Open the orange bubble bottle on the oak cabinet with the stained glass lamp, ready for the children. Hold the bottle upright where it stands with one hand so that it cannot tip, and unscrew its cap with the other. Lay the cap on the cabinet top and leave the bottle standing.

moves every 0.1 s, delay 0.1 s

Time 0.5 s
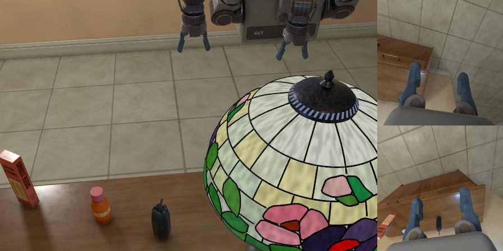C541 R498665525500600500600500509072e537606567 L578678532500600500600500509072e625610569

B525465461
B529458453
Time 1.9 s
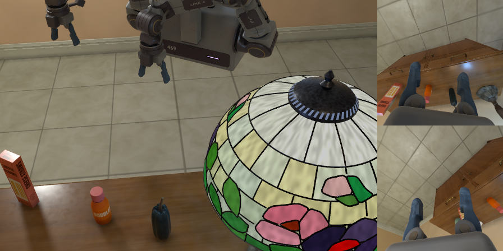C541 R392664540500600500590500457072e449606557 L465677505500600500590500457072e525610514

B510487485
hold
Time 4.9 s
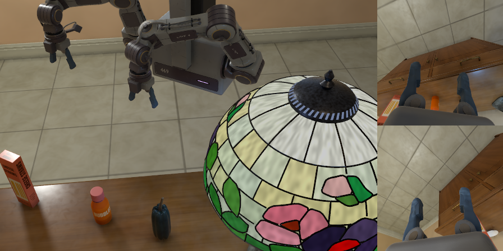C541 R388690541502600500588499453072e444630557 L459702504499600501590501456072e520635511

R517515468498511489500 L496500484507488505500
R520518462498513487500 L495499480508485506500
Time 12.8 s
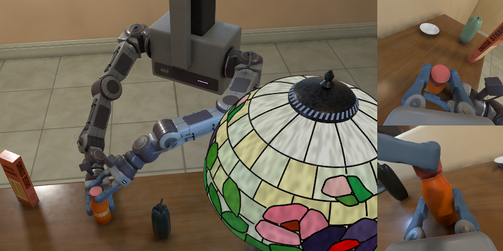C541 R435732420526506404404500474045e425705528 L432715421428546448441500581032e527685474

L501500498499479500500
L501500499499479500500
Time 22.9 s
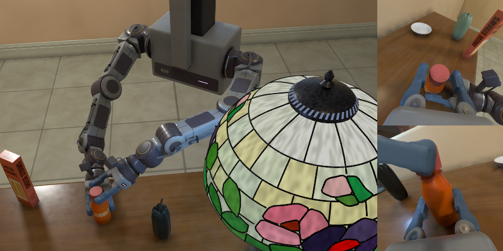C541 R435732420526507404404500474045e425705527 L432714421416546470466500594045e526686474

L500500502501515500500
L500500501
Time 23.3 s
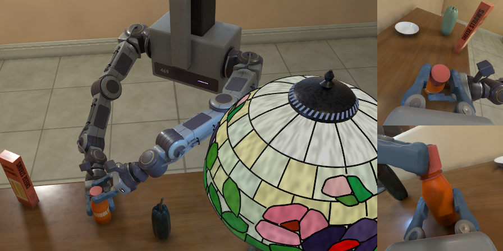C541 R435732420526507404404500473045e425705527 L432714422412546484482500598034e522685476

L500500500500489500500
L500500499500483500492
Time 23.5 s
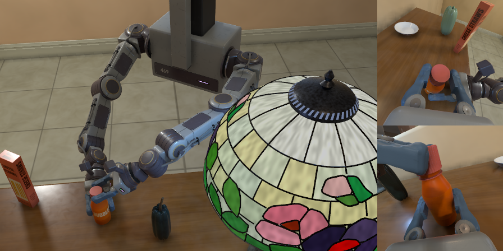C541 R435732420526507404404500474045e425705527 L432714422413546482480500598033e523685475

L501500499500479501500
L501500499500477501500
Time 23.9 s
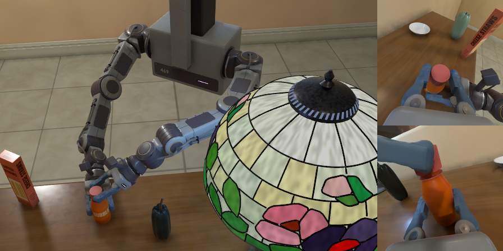C541 R435732420526506404404500474045e425705528 L432714421419545463459500591033e528686474

L501500498500476500500
L502500498500476500500
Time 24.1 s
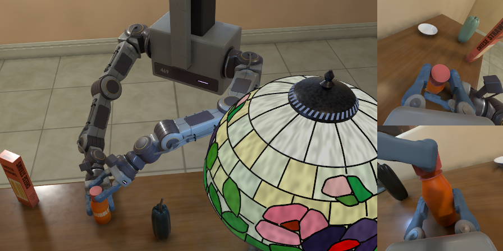C541 R435732420526506404404500474045e425705528 L433714421427545450443500582033e527686474

L502500498500476500500
L502500499500476500500
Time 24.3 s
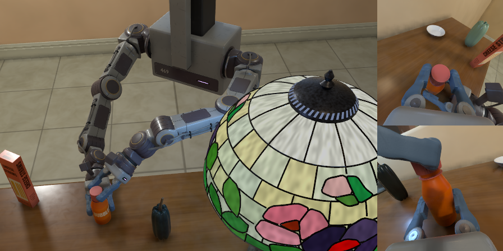C541 R435732420526506404404500474045e425705527 L433714421435545439432500573033e525686475

L502500499500476500500
L502500499500476500500
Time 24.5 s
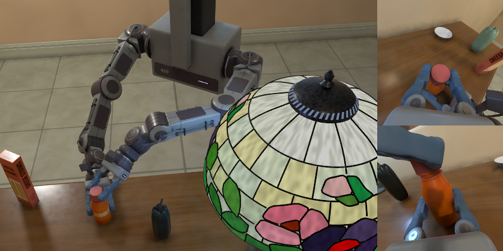C541 R435732420526506404404500474045e425705527 L433714420444545431422500563033e520686476

L502500499500477500500
L501500499500480500500
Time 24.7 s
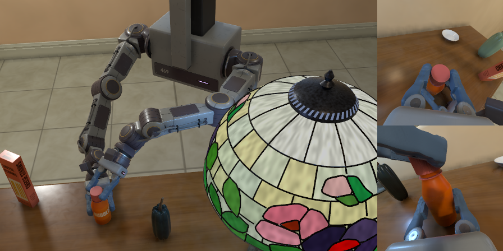C541 R435732420526506404404500474045e425705527 L433714420452546425416500554033e518686478

L501500499499485499500
L501500500499491499500
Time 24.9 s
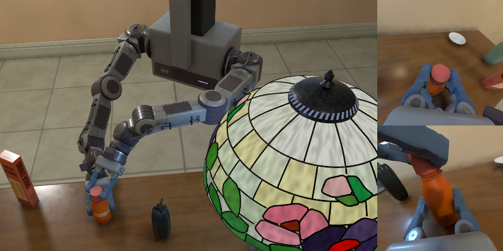C541 R435732420526507404404500474045e425705527 L434714420462546420410499543033e513686481

hold
hold
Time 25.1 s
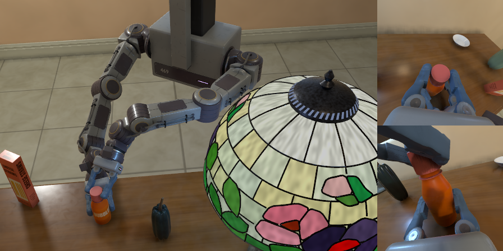C541 R435732420527507404404500473045e425705527 L434714420467545417407500536033e509686483

hold
L500500500500501499512
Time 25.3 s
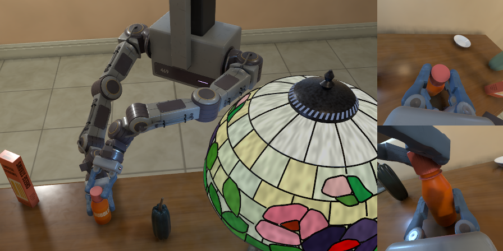C541 R435732420527506404404500473045e425705527 L434714420468545417406499535033e509686483

L500500500500503499500
L500500500500507499500
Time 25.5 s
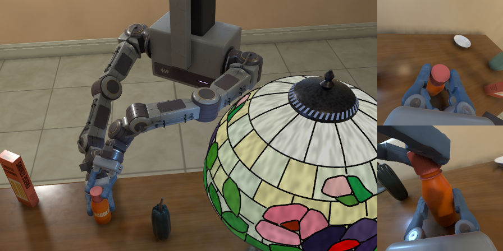C541 R435732420527506404404500473045e425705527 L434714420468545417406499535033e509686483

L499500501500511500500
L499500501500517500500
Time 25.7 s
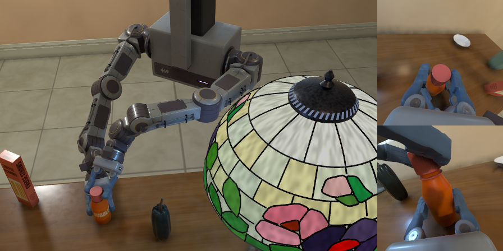C541 R435732420526507404404500474045e425705527 L434714420465546418408500539045e512686481

L498500501500521500500
L499500501500524500500
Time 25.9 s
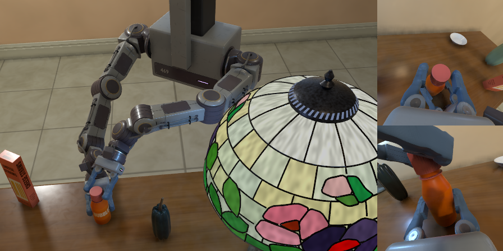C541 R435732420526507404404500473045e425705527 L434714420460546421411500545045e514686480

L498500501500525500500
L499500502500525500500
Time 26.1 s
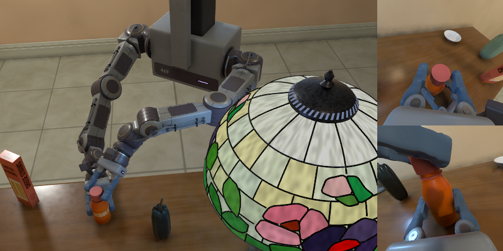C541 R435732420526507404404500474045e425705527 L433714420447546429420500560045e521686476

L499499502500525501500
L499499502500525501500
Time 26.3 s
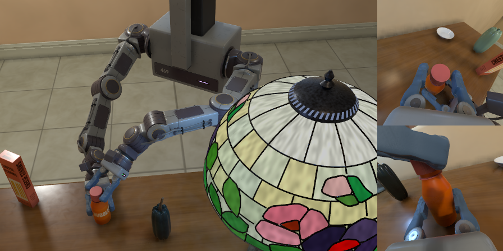C541 R435732420526507404404500473045e425705527 L433714421437546437429500571045e525686475

L499499502500525501500
L499500502500525500500
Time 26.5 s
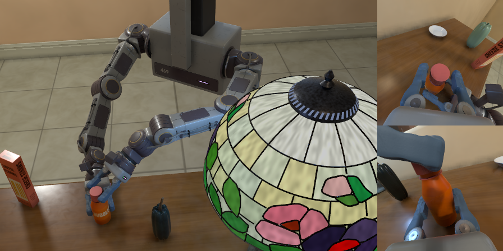C541 R435732420526507404404500474045e425705527 L433714421429545447440500580045e528686474

L499500502500525500500
L499500502500524500500
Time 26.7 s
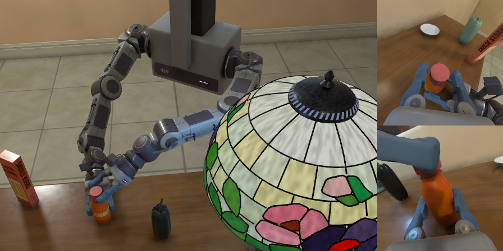C541 R435732420526507404404500474045e425705527 L433714421422546458453500588045e528686474

L499500502500524500482
L499500502500520500500
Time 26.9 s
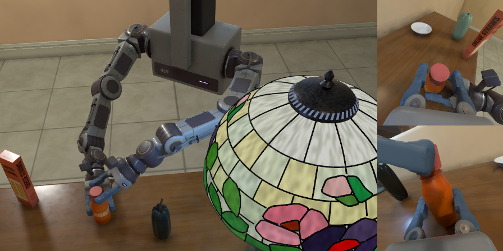C541 R435732420526507404404500474045e425705527 L432714422416546469466500594045e527686474

L500499501500516500500
hold
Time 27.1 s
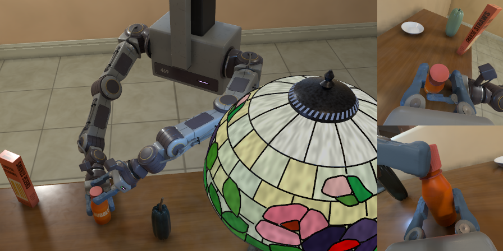C541 R435732420526507404404500474045e425705527 L432714422413546480477500597038e524685475

L500499501500502500500
L500499501500495501500
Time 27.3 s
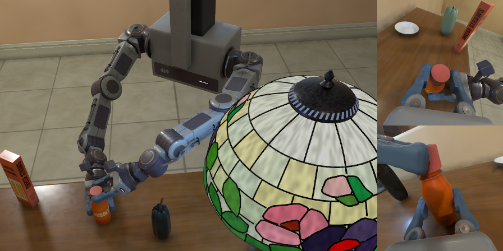C541 R435732420526507404404500474045e425705527 L432714422413546484482500598033e522685476

L500500500500489500500
L500500499500483500492
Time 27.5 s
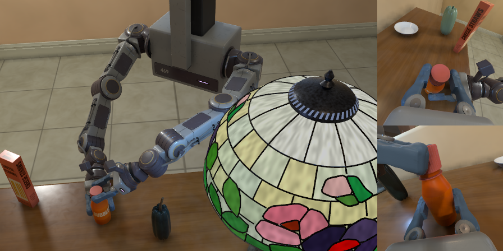C541 R435732420526506404404500473045e425705527 L432714422413546482480501598033e523685475

L501499499501479500500
L501499499500477501500
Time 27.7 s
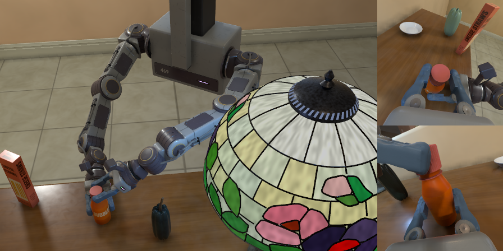C541 R435732420526506404404500474045e425705528 L432714422416546472469501595033e527686474

L501499499500476501500
L501499498500476500500
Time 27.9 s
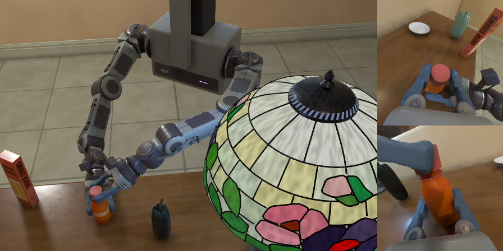C541 R435732420526506404404500474045e425705528 L433714421420546461456500590033e528686473

L501499498500476500500
L501499498500476500500
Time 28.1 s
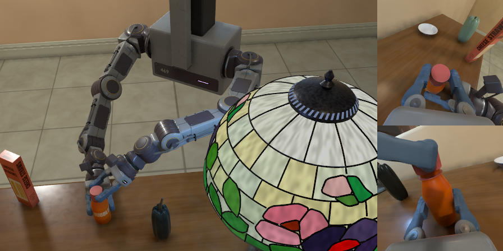C541 R435732420526506404404500474045e425705527 L433714421427546449443500582033e527686474

L502499498500476500500
L502499499500476500500
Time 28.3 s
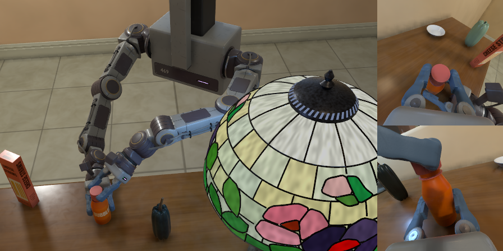C541 R435732420526506404404500474045e425705527 L433714421435546439432500573033e524686475

L502499499500476500500e476504510
L502499499499476500500
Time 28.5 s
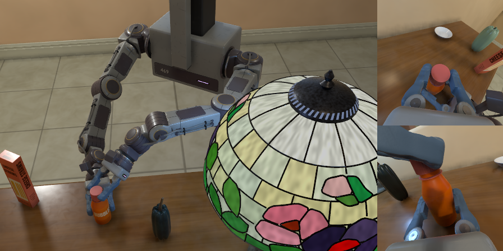C541 R435732420526506404404500474045e425705527 L433714421444546431422500563033e520686476

L502501499500477500500
L501501499500480500500
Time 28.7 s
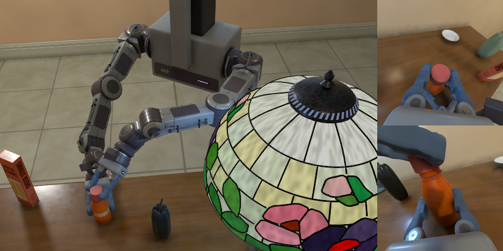C541 R435732420526507404404500474045e425705527 L434714420454545424414500551033e516687479

L501500500500485500500
L501498500500491500500
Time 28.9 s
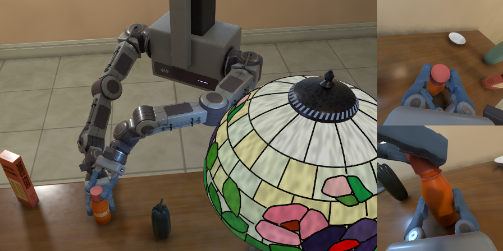C541 R435732420526507404404500474045e425705527 L434714420464546419409500541033e511687481

L501496500
L500496500
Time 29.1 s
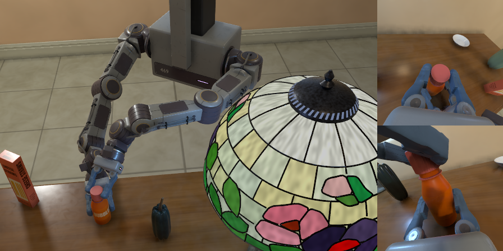C541 R435732420526507404404500473045e425705527 L434714420468545417407499536033e510687482

hold
hold
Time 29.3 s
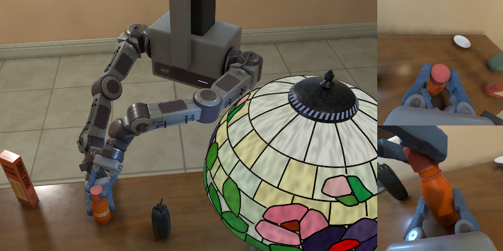C541 R435732420526507404404500473045e425705527 L434713420468546417406500535033e510686482

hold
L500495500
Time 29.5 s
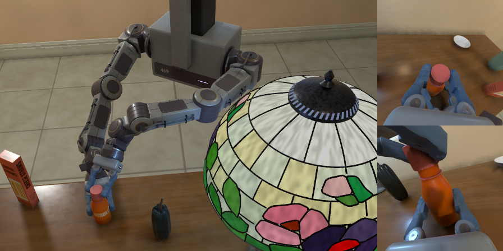C541 R435732420526507404404500474045e425705527 L434713420468546417407500535033e510686482

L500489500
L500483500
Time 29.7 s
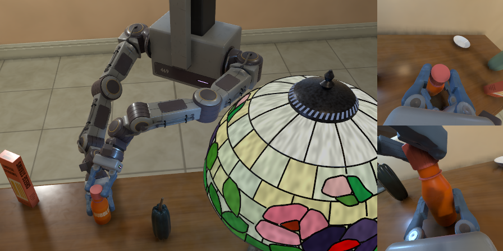C541 R435732420526507404404500474045e425705527 L434711420468545417407500536033e510686482

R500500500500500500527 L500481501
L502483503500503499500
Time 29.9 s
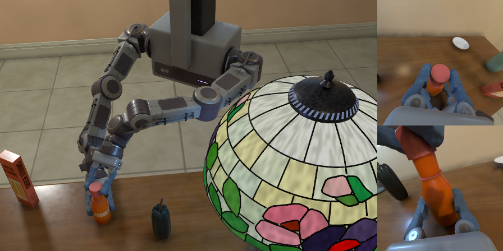C541 R435732420526507404404500473045e425705527 L434709420468546417407500536033e510685483

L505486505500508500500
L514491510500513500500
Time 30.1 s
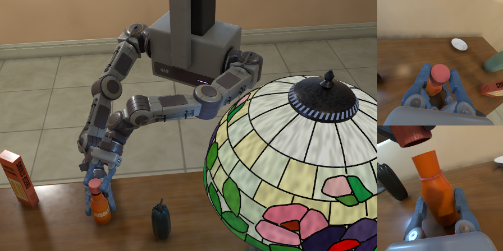C541 R435732420526507404404500474056e425705527 L434706421467546417407500537034e510683483

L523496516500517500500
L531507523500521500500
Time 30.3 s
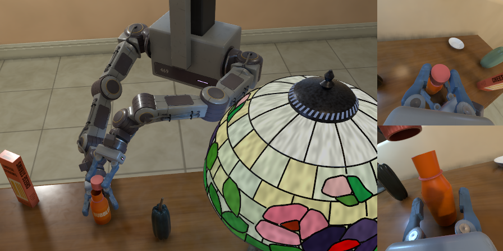C541 R435732420526507404404500473072e425705527 L437704423458545421412500547034e519683477

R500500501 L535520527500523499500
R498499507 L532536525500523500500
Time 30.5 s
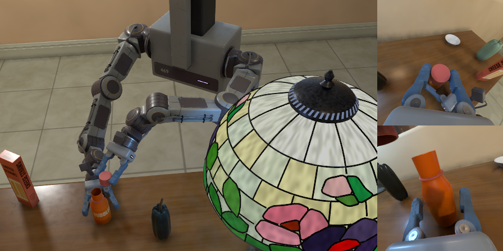C541 R435732420527507404404500473072e425705527 L442705427451545425417500555034e525684475

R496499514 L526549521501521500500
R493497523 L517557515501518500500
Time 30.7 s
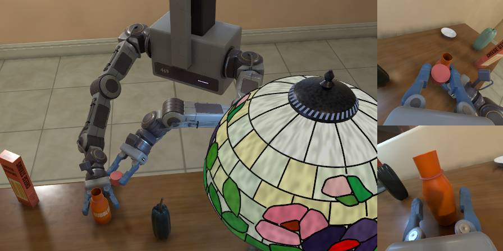C541 R435732421526507404404500474072e422702528 L448714432440545434426500568034e541689471

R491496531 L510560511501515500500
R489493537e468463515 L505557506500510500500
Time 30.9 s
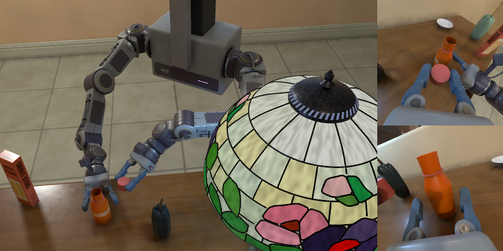C541 R433731426526507404403500474072e416696530 L450724434434546440433500574033e547694471

R489491541e470462517 L503550503
R490490538 L502538501
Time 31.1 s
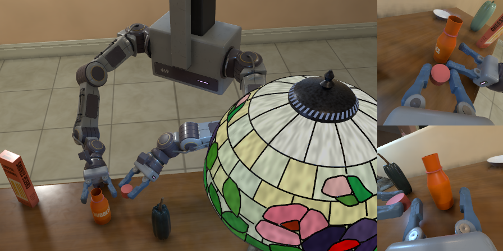C541 R431730433526507404403500474072e411690533 L451733434431546443436500577033e549698471

R491490532 L501527501
R493492524 L501517500
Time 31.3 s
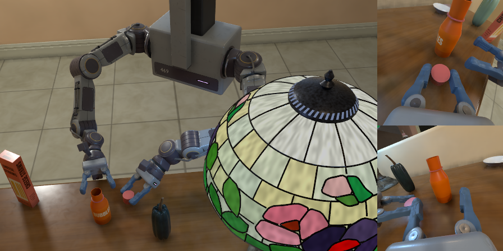C541 R430729438526507404403500474072e409687534 L451737434431545444437500577033e549700472

R496494517 L500511500
R497497510
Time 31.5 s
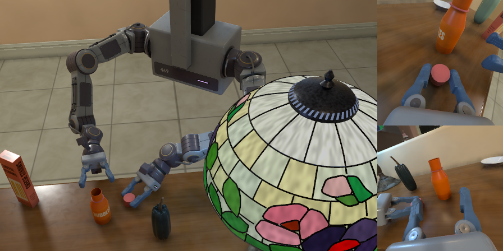C541 R429727443526507404403500474072e405683537 L451740434431545443437500577033e549702472

hold
hold
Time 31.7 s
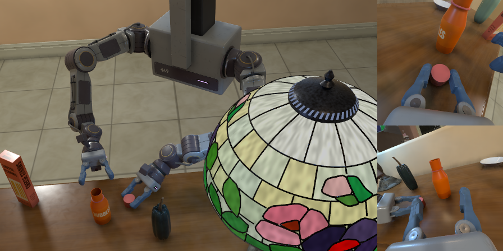C541 R428727444526507404404500474072e405682538 L451740434431545443437500577033e549702472

hold
L500503500500500500515
hold
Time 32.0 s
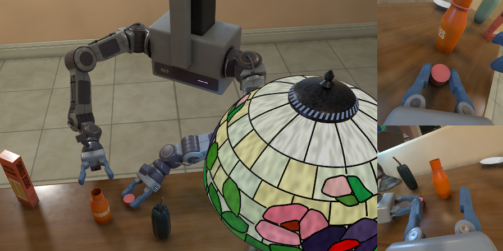C541 R428727444526507404404500473072e405682538 L451740434431545443437500577033e549702472

hold
hold
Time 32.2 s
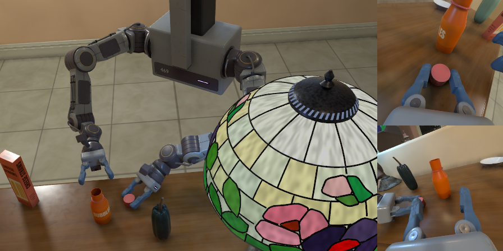C541 R428727444527507404404500473072e405682538 L451741434431545443437500577039e549702472

hold
hold
